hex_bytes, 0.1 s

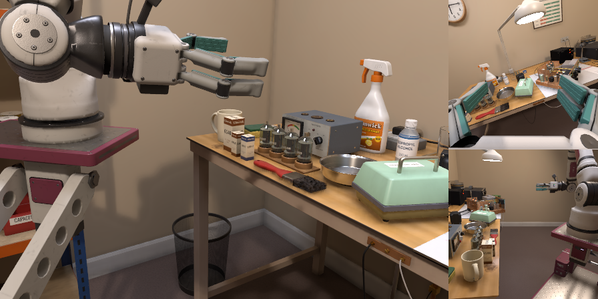R 25 33 517, 93 7 37, 34 25 -91, 120. Camera 333, 1 29 96, 100 -2 0

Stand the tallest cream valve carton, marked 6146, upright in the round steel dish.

7D57C389D7EF7C27FD000
